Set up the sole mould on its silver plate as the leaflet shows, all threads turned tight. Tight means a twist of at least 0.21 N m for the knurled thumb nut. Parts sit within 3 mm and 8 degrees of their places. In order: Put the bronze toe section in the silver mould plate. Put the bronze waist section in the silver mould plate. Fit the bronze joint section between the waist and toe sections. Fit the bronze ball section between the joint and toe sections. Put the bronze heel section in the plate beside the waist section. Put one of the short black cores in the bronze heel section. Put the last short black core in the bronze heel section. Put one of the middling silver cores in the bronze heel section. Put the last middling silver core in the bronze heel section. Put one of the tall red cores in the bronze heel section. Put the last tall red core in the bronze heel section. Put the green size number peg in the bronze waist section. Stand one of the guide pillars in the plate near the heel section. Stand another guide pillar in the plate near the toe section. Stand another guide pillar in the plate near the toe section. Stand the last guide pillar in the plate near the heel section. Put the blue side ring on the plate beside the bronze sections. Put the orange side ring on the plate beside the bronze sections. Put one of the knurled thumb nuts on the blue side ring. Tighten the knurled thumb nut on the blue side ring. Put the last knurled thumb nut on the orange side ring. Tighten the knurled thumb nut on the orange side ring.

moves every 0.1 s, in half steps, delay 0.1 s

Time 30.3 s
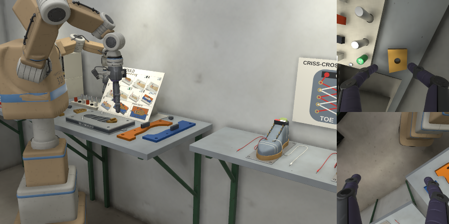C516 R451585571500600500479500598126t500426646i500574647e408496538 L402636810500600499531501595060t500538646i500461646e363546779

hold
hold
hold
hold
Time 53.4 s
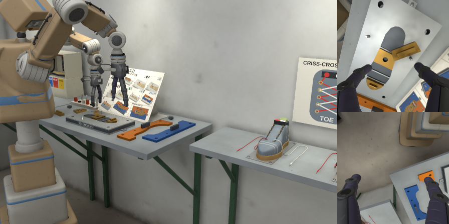C516 R451585591500600500453500588126t500426646i500574647e419495547 L401621717500600492511508599088t500553646i500448647e357532747

L486514529494464498500
L488516527494468498500
L489524521494474498500
L491526513496482498500
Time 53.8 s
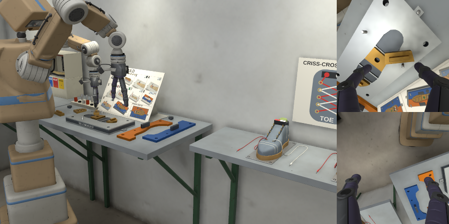C516 R451585591500600500453500588126t500426646i500574647e419495547 L399625723504599488486512598088t500553646i500448647e351536753

L494518506498490498500
hold
hold
hold
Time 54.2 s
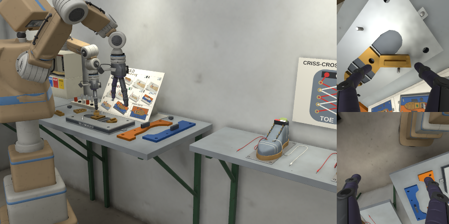C516 R451585591500600500453500588126t500426646i500574647e419495547 L398629725506599487478514597088t500553646i500448647e348540755

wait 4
L498508500e506498496
L498522502
L498526502
L498526500
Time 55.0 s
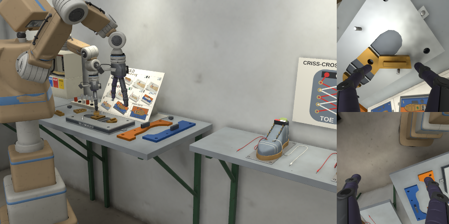C516 R451585591500600500453500588126t500426646i500574647e419496547 L398631725505599487478514597088t500553646i500448647e349540754

L498520498
L498510498
L498504500
L498500500
